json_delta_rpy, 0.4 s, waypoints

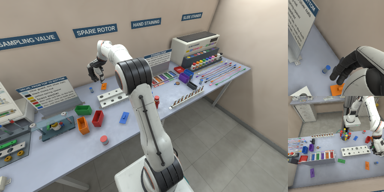R 788 48 183, -2 1 -100, 87 49 -2, 39, tips 21 36 176, 34 97 178, 9 97 178, -14 57 93, -30 55 85. Base. Head -32 45. Camera 12 114 702, 60 -37 -70, -52 -85 0

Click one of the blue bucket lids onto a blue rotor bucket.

{"arm": {"position": {"x": 84.5, "y": 51.8, "z": -11.7}, "rotation": {"roll": -0.2, "pitch": -1.1, "yaw": -6.6}, "thumb": {"thumb_x": 0.1, "thumb_y": -0.6, "thumb_z": 0.1}, "index": {"index_x": 0.6, "index_y": 0.8, "index_z": 0.2}, "middle": {"middle_x": 0.0, "middle_y": 0.1, "middle_z": 0.0}, "ring": {"ring_x": -0.5, "ring_y": 0.2, "ring_z": -0.1}, "little": {"little_x": 0.5, "little_y": -0.1, "little_z": -0.1}}, "base": {"forward": -0.1, "left": -0.1, "turn_left": 0.0}}
